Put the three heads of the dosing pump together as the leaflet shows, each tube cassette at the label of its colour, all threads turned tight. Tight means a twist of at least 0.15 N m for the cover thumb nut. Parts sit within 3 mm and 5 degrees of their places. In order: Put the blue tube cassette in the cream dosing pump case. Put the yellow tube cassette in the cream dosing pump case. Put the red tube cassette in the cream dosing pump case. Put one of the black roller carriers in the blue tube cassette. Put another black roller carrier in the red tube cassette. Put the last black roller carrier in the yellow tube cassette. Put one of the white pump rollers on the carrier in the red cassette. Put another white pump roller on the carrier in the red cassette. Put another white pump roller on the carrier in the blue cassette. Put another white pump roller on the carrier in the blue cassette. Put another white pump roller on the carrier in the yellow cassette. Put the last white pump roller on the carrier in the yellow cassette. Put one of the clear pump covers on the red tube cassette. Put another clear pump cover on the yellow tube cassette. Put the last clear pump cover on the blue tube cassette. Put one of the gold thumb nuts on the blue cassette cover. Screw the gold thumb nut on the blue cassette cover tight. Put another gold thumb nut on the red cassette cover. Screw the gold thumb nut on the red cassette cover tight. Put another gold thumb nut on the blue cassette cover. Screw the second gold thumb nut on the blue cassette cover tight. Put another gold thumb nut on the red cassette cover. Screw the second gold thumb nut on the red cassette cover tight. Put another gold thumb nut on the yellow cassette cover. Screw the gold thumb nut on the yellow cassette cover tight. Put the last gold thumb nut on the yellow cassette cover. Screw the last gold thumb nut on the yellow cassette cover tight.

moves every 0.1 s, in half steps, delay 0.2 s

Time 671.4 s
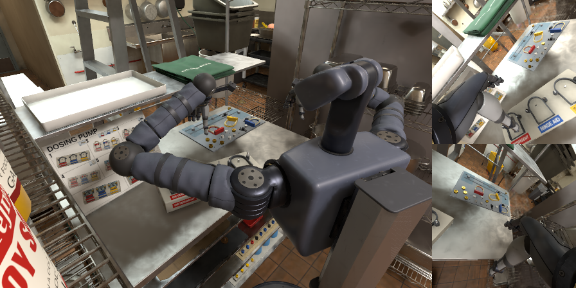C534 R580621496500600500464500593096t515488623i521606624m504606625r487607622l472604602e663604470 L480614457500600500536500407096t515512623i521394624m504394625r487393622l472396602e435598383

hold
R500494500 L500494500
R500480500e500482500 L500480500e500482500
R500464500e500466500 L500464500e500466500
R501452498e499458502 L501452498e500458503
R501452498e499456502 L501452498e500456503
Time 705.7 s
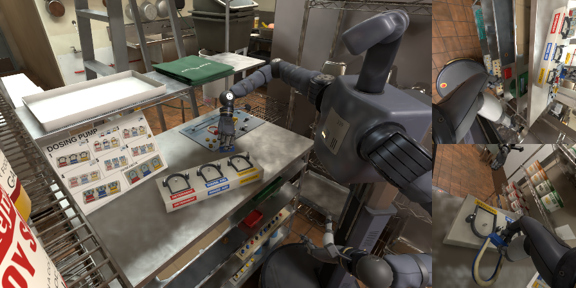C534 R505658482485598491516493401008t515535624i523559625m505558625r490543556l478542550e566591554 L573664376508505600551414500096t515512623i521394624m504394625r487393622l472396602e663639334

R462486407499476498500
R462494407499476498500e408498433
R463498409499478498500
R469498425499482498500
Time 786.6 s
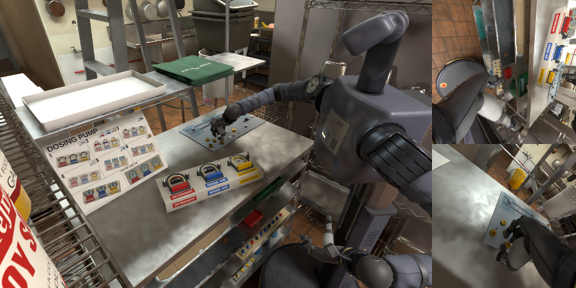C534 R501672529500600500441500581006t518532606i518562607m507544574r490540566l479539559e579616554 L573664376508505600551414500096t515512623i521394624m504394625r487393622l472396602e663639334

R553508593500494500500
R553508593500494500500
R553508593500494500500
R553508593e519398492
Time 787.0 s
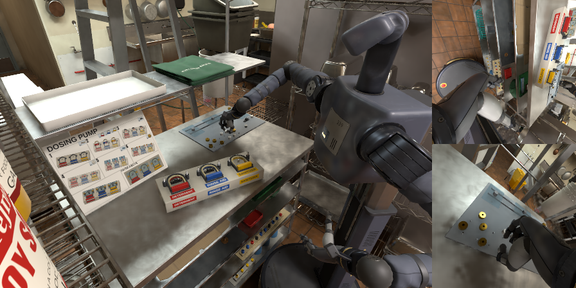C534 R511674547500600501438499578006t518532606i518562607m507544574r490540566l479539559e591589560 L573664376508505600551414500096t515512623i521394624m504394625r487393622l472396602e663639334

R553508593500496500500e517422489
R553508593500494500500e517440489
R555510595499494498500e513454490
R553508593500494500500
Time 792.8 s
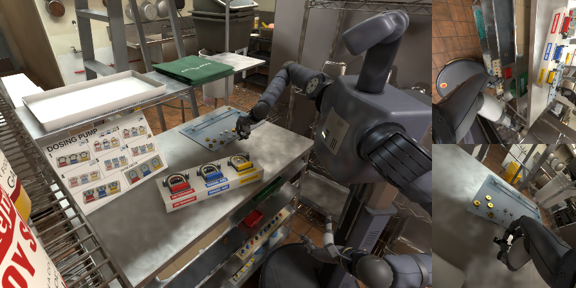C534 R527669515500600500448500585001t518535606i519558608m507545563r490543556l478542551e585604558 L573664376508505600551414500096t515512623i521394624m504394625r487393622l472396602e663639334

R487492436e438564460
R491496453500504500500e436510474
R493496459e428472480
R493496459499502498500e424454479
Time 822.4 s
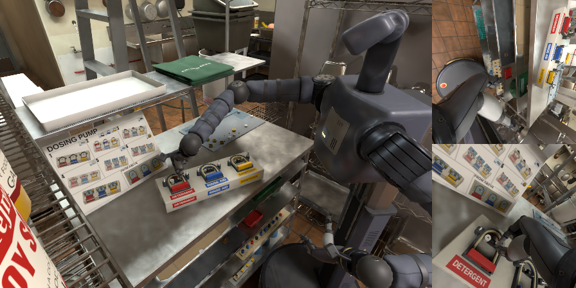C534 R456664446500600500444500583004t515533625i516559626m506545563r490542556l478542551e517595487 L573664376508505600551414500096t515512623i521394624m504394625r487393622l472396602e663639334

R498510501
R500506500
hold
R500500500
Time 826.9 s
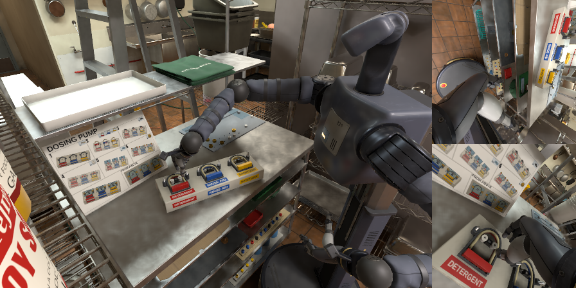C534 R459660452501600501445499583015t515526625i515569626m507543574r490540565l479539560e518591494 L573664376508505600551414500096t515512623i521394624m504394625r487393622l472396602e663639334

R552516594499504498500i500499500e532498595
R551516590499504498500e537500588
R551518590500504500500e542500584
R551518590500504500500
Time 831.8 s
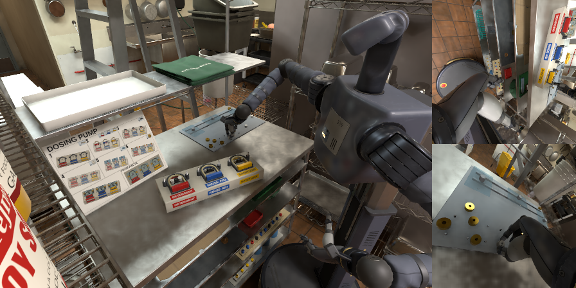C534 R513682546500600500457500590003t515533624i516559625m507544571r490540563l479539557e584593559 L573664376508505600551414500096t515512623i521394624m504394625r487393622l472396602e663639334

R486480460500502500500t501510497m500500497
R475484433m500500497r500500497l500500498e439498487
R468482415502504499500i502490497m500500497l500500498e420492479
R464478406500504500500m500500497r500501497l500500498
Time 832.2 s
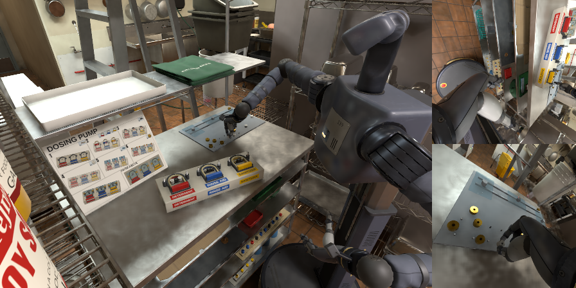C534 R510678536500600500458500591003t515534624i516559625m507544567r490540560l479539554e579593558 L573664377508505600551414500096t515512623i521394624m504394625r487393622l472396602e663639334

R466480402500504500500
R466482402500506500500i501490497m500500497l500501498
R466480402
R464480403499504498500m500501498r499501499e415498445
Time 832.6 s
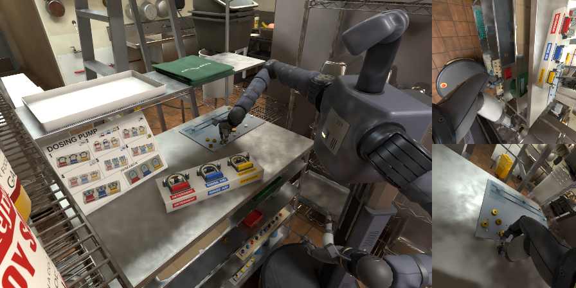C534 R503674517499600500461499592003t515534624i516560626m507544565r491541557l479540552e559592551 L573664376508505600551414500096t515512623i521394624m504394625r487393622l472396602e663639334

R464480403499504498500e415496435
R466480402500504500500t502510498r500501499l500501499e422496434
R467480404500504500500e428500429
R465478405500504500500e433500423
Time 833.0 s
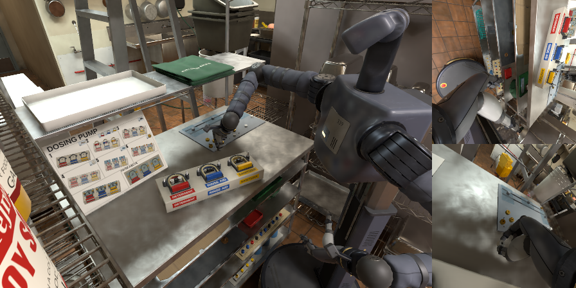C534 R495670496500600500464500593003t515534624i516560626m507545563r490541556l478541551e541592537 L573665376508505600551414500096t515512623i521394624m504394625r487393622l472396602e663639334

R465480405500504500500r499502500e439502420
R466486402498504501500e445500418
R466490402498504501500
R469490412500504500500
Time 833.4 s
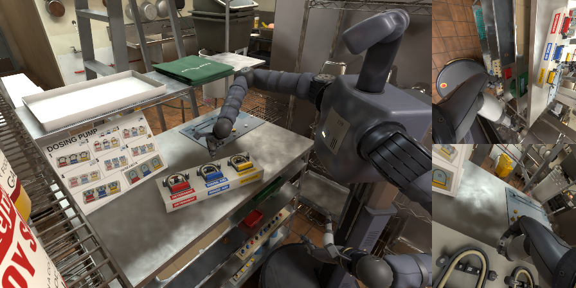C534 R486665472500600500468500595003t515534625i516560626m507545563r490543556l478541551e527592520 L573664376508505600551414500096t515512623i521394624m504394625r487393622l472396602e663639334

R475496430
R485498456498502501500
R493498482
hold
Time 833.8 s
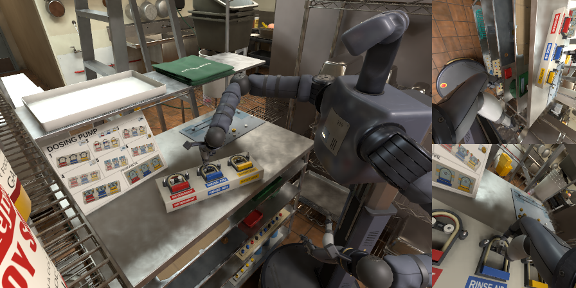C534 R482664459500600500470500595003t515534625i516560626m507545563r489543556l478541551e521594505 L573664376508505600551414500096t515512623i521394624m504394625r487393622l472396602e663639334

hold
hold
hold
hold
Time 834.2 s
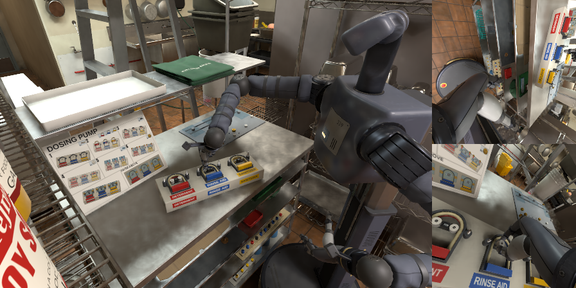C534 R482664459499600499470500595003t515534625i516560626m507545563r489543556l478541551e521594505 L573664376508505600551414500096t515512623i521394624m504394625r487393622l472396602e663639334

hold
R503506500502500499500
R503512498
R503514498
R500510500
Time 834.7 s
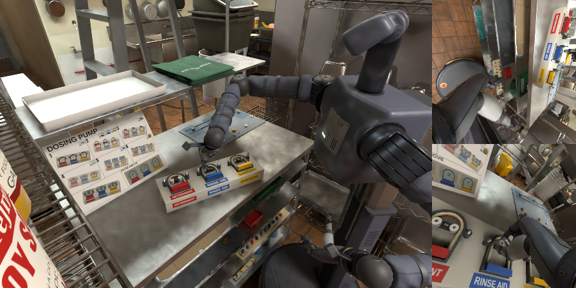C534 R482665459500600500470500595003t515534625i516560626m507545563r489543556l478541551e521595504 L573664376508505600551414500096t515512623i521394624m504394625r487393622l472396602e663639334

hold
hold
R500500500
R499500498
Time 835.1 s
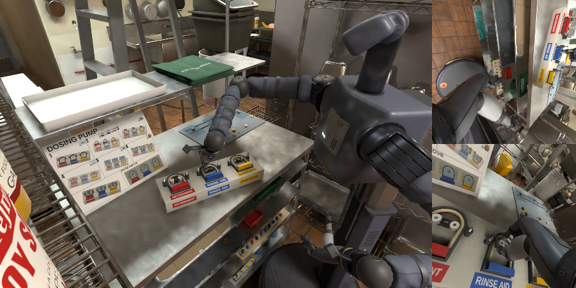C534 R482667459500600500470500595003t515534625i516560626m507545563r489543556l478541551e521595504 L573664376508505600551414500096t515512623i521394624m504394625r487393622l472396602e663639334

R500500497
hold
R503500500
R502502503
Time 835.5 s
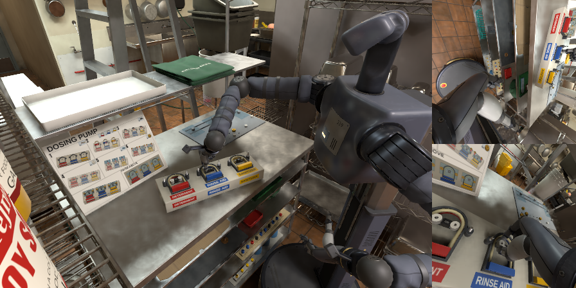C534 R482667458500600500470500595003t515534625i516560626m507545563r489543556l478541551e520596504 L573664376508505600551414500096t515512623i521394624m504394625r487393622l472396602e663639334

R501502504
R497500502
R497502500
R500504497
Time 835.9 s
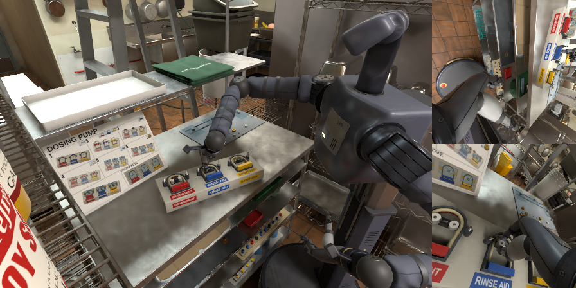C534 R482667459500600500470500595003t515534625i516560626m507545563r489543556l478541551e521596504 L573664376508505600551414500096t515512623i521394624m504394625r487393622l472396602e663639334

hold
hold
hold
R500506500
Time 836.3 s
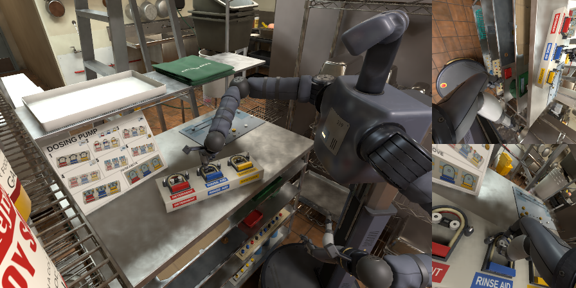C534 R482668459500600500470500595003t515534625i516560626m507545563r489543556l478541551e521596504 L573664376508505600551414500096t515512623i521394624m504394625r487393622l472396602e663639334

R500510500e498498494
R500510500
R500506500
hold
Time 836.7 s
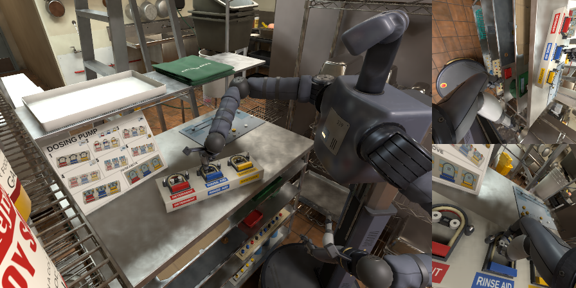C534 R482669459500600500470500595003t515534625i516560626m507545563r489543556l478541551e520596503 L573664376508505600551414500096t515512623i521394624m504394625r487393622l472396602e663639334

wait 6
Rt500505499i501495499
Rt500501500i500500501
Rt500499500i500501500
Rt500497500i499503500
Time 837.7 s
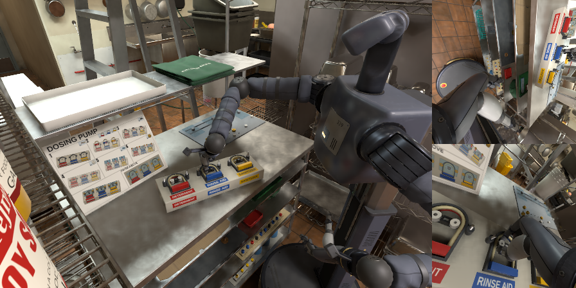C534 R482670459500600500470500595004t515533625i516560626m507545563r489543556l478541551e520596503 L573664376508505600551414500096t515512623i521394624m504394625r487393622l472396602e663639334

Rt500496500i499504499
Rt500494499i499507499m500500502r500499502l500499501
Ri500506499m500497504r500498506l501498505
Rt500498500i500506500m500500505r500499504l500499504
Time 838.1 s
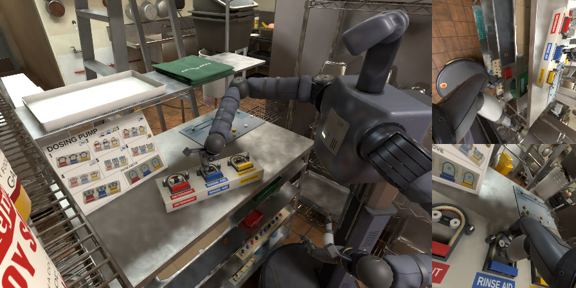C534 R482670459500600500470500595011t515528625i515564625m507545564r490543557l478541551e520596503 L573664376508505600551414500096t515512623i521394624m504394625r487393622l472396602e663639334

Ri500505500m500498505r501497504l500499503
Ri500505501m499500507r500498504l500500502
R497490502
R497472502m500501504r500501503l501500502
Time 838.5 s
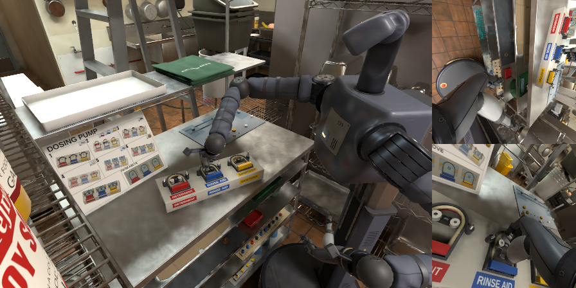C534 R482669458500600500470500595013t515527625i515566624m507543570r490540563l478539555e520596503 L573664376508505600551414500096t515512623i521394624m504394625r487393622l472396602e663639334

R504470515i499503501m500501502r500500502
R516484539500498500500i500498500r500500501l500500502
R527498563500496500500i500497500l500500502
R533506583500496500500i500496500
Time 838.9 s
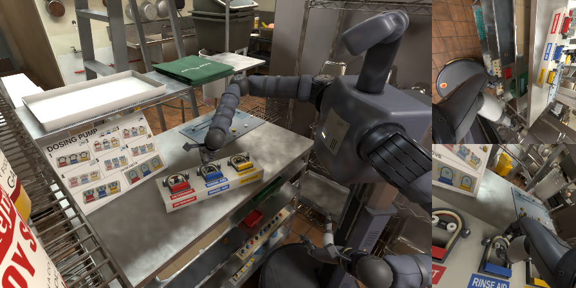C534 R484665462500600500469500595015t515527625i515571626m506544574r490540566l479539558e522594508 L573664376508505600551414500096t515512623i521394624m504394625r487393622l472396602e663639334

R536510594500496500500e546490586
R538512595500496500500e551488580
R538512593500496500500
R538514593500496500500
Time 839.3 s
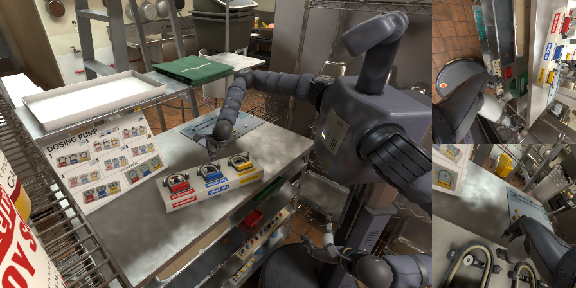C534 R491667482500600500466500594013t515527625i515567626m506544574r490540566l478539559e532592526 L573664376508505600551414500096t515512623i521394624m504394625r487393622l472396602e663639334

R539514594502496499500
R539512594
R538514593500496500500
R536514594500496500500
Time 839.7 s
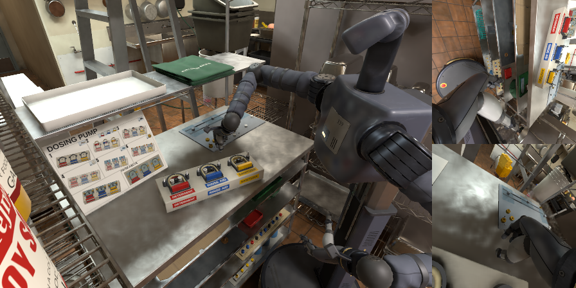C534 R500669502500600500464500593013t515527625i515567626m506544574r490540566l478539559e547592542 L573664376508505600551414500096t515512623i521394624m504394625r487393622l472396602e663638334

R538512595500496500500
R538512593500496500500
R538514593500496500500
R538514593500496500500
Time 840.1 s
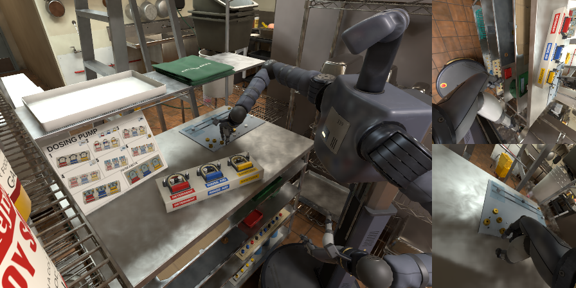C534 R508672523500600500461500592013t515527625i515567626m506544574r490540566l478539559e568592555 L573664376508505600551414500096t515512623i521394624m504394625r487393622l472396602e663638334

R539512594500496500500
R538512593
R533510583501498502500e577502507
R525508567501496502500e561504503
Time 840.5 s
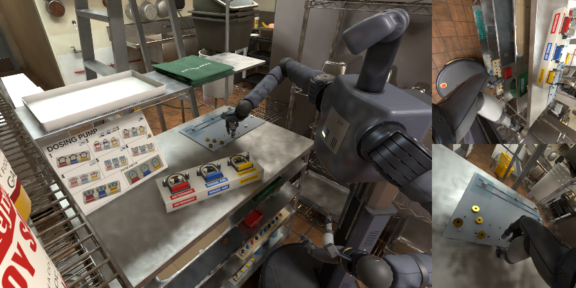C534 R516675544500600500458501591013t515527625i515567626m506544574r490540566l478539559e588592560 L573664376508505600551414500096t515512623i521394624m504394625r487393622l472396602e663638334

R515506542e538504500
R507502518e516500500
Re502500499
hold
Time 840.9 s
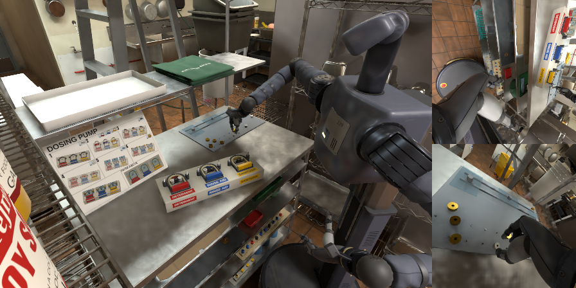C534 R520677554500600500456500590013t515527625i515567626m506544574r490540566l478539559e597592561 L573664376508505600551414500096t515512623i521394624m504394625r487393622l472396602e663639334

hold
hold
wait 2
R500512497
R502522496
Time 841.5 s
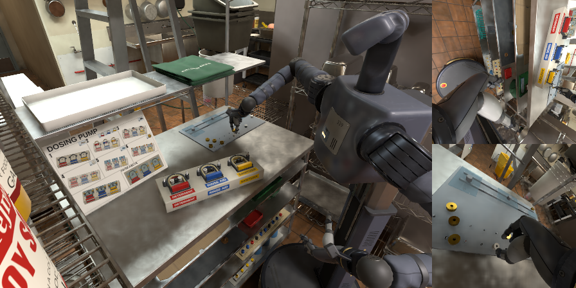C534 R520677554500600500456500590013t515527625i515567626m506544574r490540566l478539559e597592561 L573664376508505600551414500096t515512623i521394624m504394625r487393622l472396602e663639334

R502526499
R500524500
R500518500
R500510500
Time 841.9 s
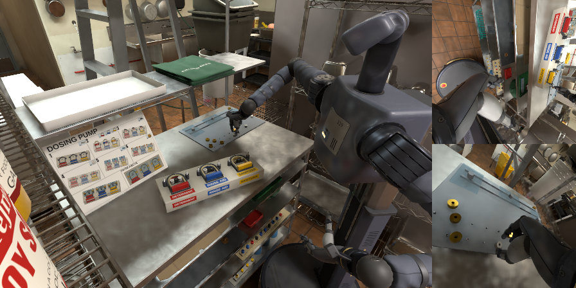C534 R520681553500600500456500590013t515527625i515567626m506544574r490540566l478539559e594592561 L573664376508505600551414500096t515512623i521394624m504394625r487393622l472396602e663639334

R500504500
hold
hold
hold
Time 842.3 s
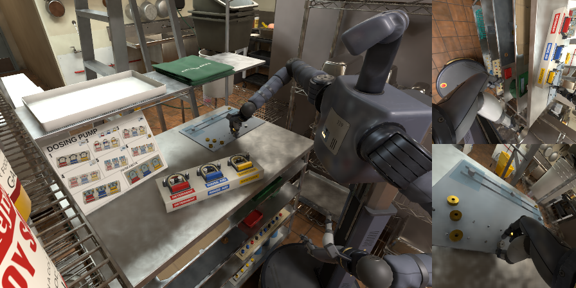C534 R520683553500600500456500590013t515527625i515567626m506544574r490540566l478539559e593593560 L573664376508505600551414500096t515512623i521394624m504394625r487393622l472396602e663639334

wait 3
Rt500506500i500493500
hold
Rt500506500i501493500
Rt500506500i501493500
Rt500502499i501497499
Rt500506497i501493497m500500499r500501499
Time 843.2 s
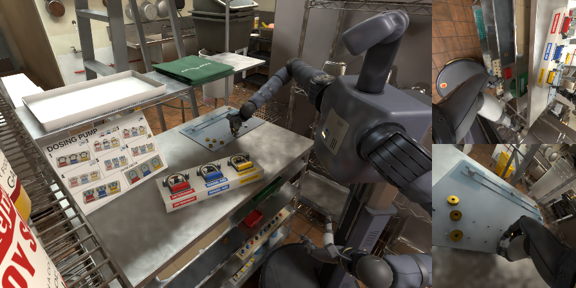C534 R520683553500600500456500590004t515532625i516560627m506544574r490540566l478539559e593593560 L573664376508505600551414500096t515512623i521394624m504394625r487393622l472396602e663639334

R502502499499500498500t501511496i502489496m500500497r500500497l501500497
Ri501490497
R500492500m500500497r500500497
R500478500m500500497r500500497l501500498
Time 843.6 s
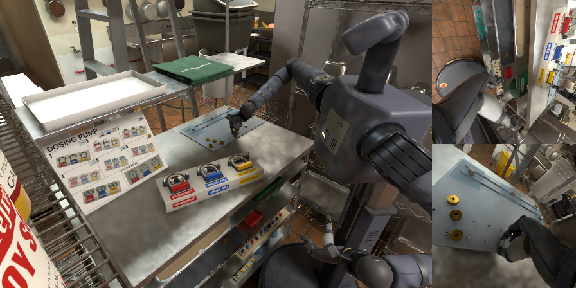C534 R520684553500600500457501590003t515533624i516559626m506544572r490540563l479539557e593593560 L573664376508505600551414500096t515512623i521394624m504394625r487393622l472396602e663639334

R494474487m500500497l501501498
R489480463m500500497r500500497l500500498
R479482438502498499500m500500497l500500498
R472480420502496499500m500500497r500501497l500500498
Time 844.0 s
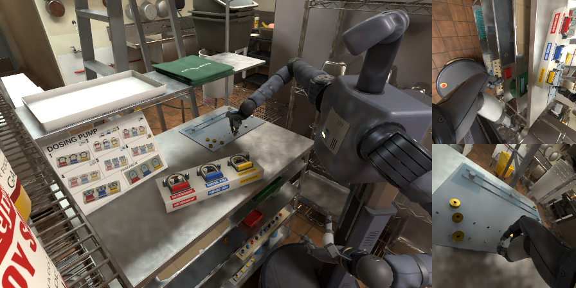C534 R519678548500600500456500590003t515533624i516559626m506544568r490540560l479540554e593592560 L573664376508505600551414500096t515512623i521394624m504394625r487393622l472396602e663639334

R469476410500496500500
R469476407500496500500m500500497r500501498l500501498
R469476407500496500500e414494479
R468476408500496500500
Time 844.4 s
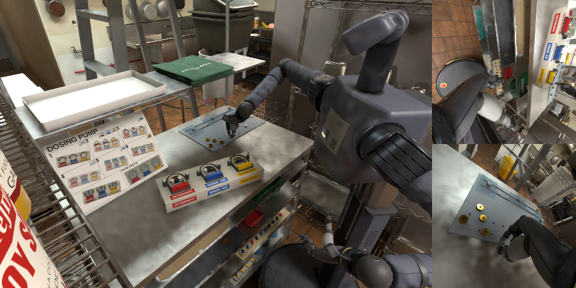C534 R513674531500600500454500589003t515533624i516559626m506544565r490541557l479540552e579593558 L573664376508505600551414500096t515512623i521394624m504394625r487393622l472396602e663639334

R465474408500496500500m500501498r500501499l500501499
R468476405499494498500
R469476407
R471476408500496500500t502510498r499502499e418494448
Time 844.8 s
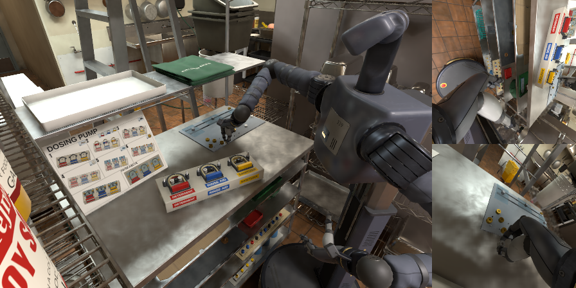C534 R505668508500600500450500587004t515533624i516559626m506545562r490542556l478542551e560592551 L573664376508505600551414500096t515512623i521394624m504394625r487393622l472396602e663639334

R469476407500496500500e418488442
R468476408498496501500e425490437
R468476408498496501500e432494434
R469476407500496500500e434496427
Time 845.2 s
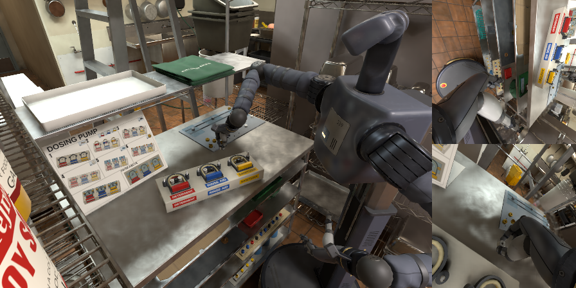C534 R498663487500600500448500585004t516533625i516559626m506545562r490543555l478542551e542590538 L573664376508505600551414500096t515512623i521394624m504394625r487393622l472396602e663639334

R471482408500494500500e440498425
R469490410e447500427
R473506424500496500500e458508431
R483526450e474520454
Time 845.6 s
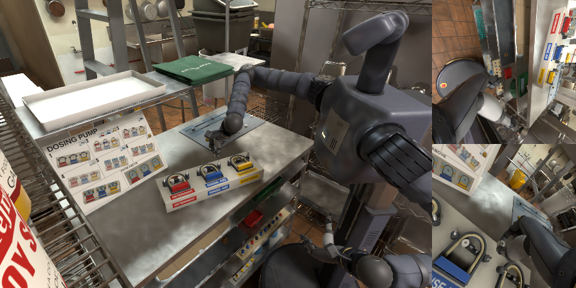C534 R492659470500600500446500584004t516533625i516559626m506545562r490543555l478542551e529590522 L573664376508505600551414500096t515512623i521394624m504394625r487393622l472396602e663639334

R493530475e486516473
R498516491e495508491
R500504500498500501500e500502500
hold
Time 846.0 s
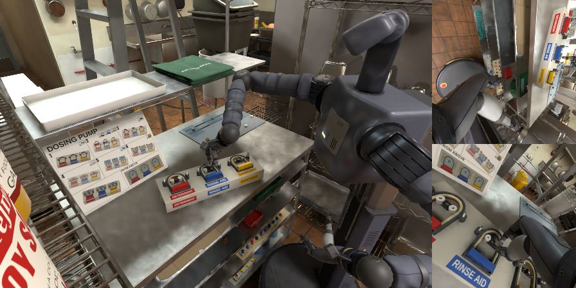C534 R489664462500600500445500583004t516533625i516559626m506545562r490543555l478542551e525592514 L573664376508505600551414500096t515512623i521394624m504394625r487393622l472396602e663639334

hold
hold
hold
hold
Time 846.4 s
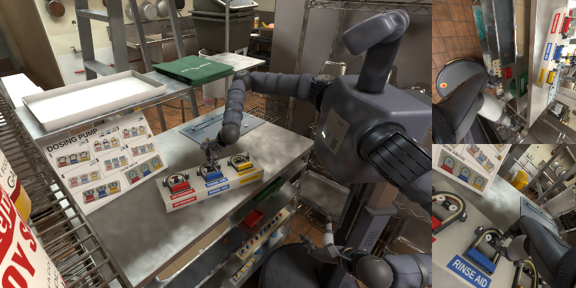C534 R490664462500600500445500583004t516533625i516559626m506545562r490543555l478542551e525592515 L573664376508505600551414500096t515512623i521394624m504394625r487393622l472396602e663639334

R500504500
R500510500500500497500
R500512500
R500508500
R501504502
